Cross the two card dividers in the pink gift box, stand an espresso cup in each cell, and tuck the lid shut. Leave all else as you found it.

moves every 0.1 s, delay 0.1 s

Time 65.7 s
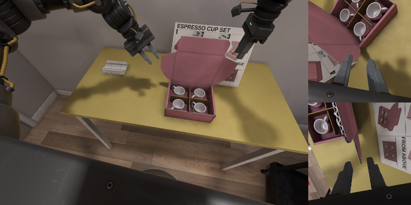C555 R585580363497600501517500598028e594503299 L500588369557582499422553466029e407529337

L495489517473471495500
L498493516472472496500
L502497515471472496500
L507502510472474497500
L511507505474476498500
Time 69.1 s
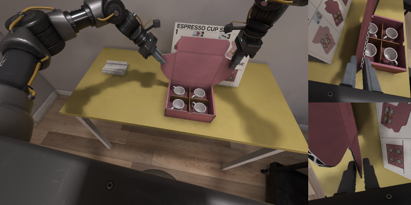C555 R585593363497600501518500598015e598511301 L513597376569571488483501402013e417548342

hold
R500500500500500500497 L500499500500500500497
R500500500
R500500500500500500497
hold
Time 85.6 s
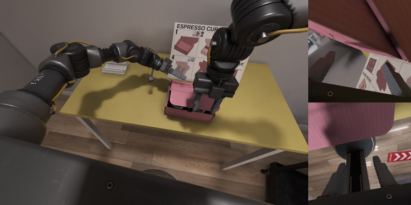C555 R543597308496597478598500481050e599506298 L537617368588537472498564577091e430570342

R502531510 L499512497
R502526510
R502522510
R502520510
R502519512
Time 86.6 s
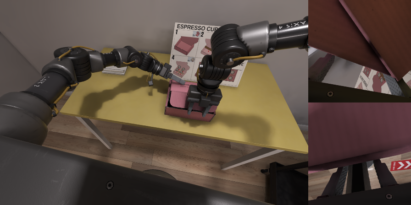C555 R545620318497598482598500481050e596522307 L537622367589537472498564577091e430573341

R502503515506501499500 L500504499
R501502509510500498500 L500506499
R501501506512500498500 L500507498
R501501505512500498500 L499508498
R501500505511501498500 L499509498
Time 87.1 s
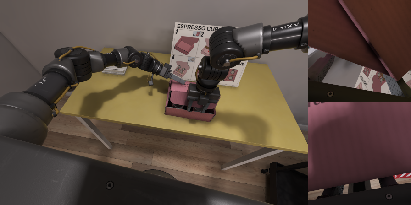C555 R546622324499600491598500481050e595522307 L537622368589536472498564577091e430573341

R500500504510501498500 L499509499
R500499503509500499500 L499509499
R500500503509500499500 L499510499
R500500502507500499500 L499510499
R500500501505500499500 L500508499
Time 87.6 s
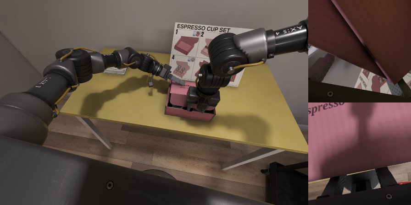C555 R546623325501600507598500481050e595521307 L537624367589536472498564577091e431574341

R500500500504500499500 L500507499
R500500499504501499500 L500506499
hold
R500500501
R500500502500500500500 L500504499
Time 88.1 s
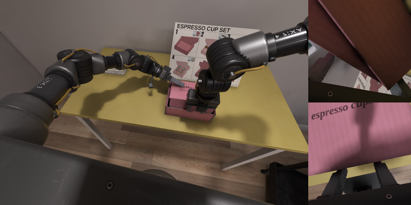C555 R546623325503599513598500480050e594521307 L537626367589537472498563577091e431575341

hold
hold
R500491495499500500500
R499480490497500501500
R499466495492500502500
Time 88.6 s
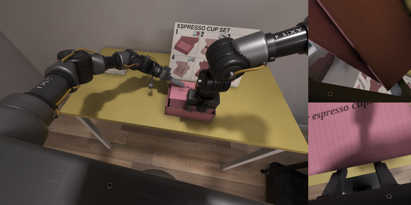C555 R546623324503599513598500481050e594521307 L537626367589537472498563577092e431575341

R502462508488501502500
R505479525490501502500e500488495
R507504534 L500501499
R505525526 L500494500
R503530513 L499483499
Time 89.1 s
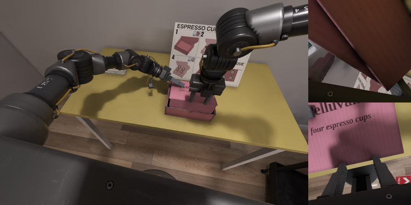C555 R547612330500600500598500480050e595514304 L537626367589537472498563577091e431575341

R501528502 L496468498
R500523499 L489461495
R500520499 L476466491
R500517500500500500500 L463477486
R500511500 L457486485
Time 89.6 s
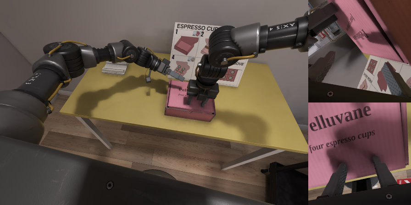C555 R547624333500600500598500480050e594523308 L533613365588538472498563578091e423568342

L460490485
R500496500 L468493488
R500489500 L478495492
R500480500 L489497496
R501474499
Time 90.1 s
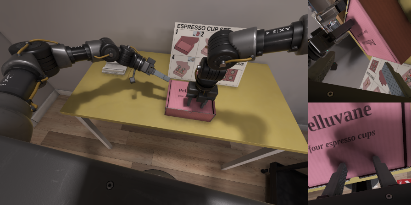C555 R548625333500600500598500480050e594524308 L516608359588538472498563577091e404565337

R510469495
R522466491e520472482
R536470487
R543476483
R545482482
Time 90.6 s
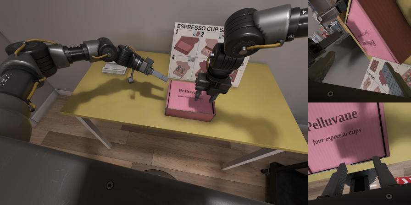C555 R555611330500600500598500480050e602514301 L515608359588537472498563577091e404565337

R541484483 L500500500
R532488487
R522492491
R512496496
hold
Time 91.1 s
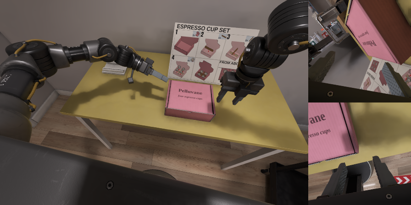C555 R572604323500600500598500480050e617509289 L514608359588538472498563577091e403565337

hold
R499500500
hold
hold
hold
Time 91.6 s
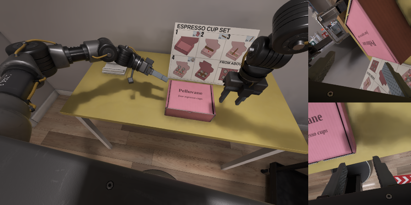C555 R573604322500600500598500480050e618509288 L514608359588538472498563577091e403565337

hold
hold
hold
hold
hold
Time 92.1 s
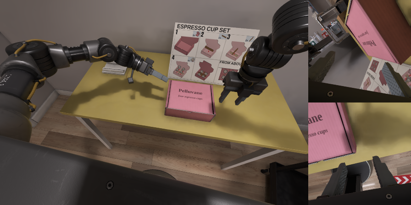C555 R573604322500600500598500480050e618509288 L514608359588538472498563577091e403565337

hold
